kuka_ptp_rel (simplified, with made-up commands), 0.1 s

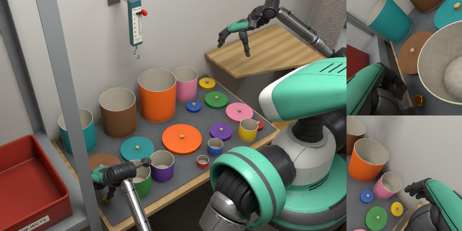R joints 85 58 -52 101 78 -87 19, 521 -242 324, -1 0 -100, 94 33 -1, 96, tips 15 -12 123, 21 106 124, 4 106 125, -13 107 122, -28 104 102. L joints -10 42 19 124 35 -79 7, 416 405 67, 0 16 -99, -100 -1 0, 20, tips 15 -22 124, 15 -71 126, 6 -43 74, -10 -40 66, -22 -39 59. Torso joints 314. Base. Camera -295 696 1111, 57 -46 -68, -61 -79 3

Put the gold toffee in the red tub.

L: PTP_REL {A1 -0.22, A2 -0.14, A3 -0.05, A4 0.02, A5 -0.17, A6 0.21, A7 0.01}
L: GRIP(21.9)
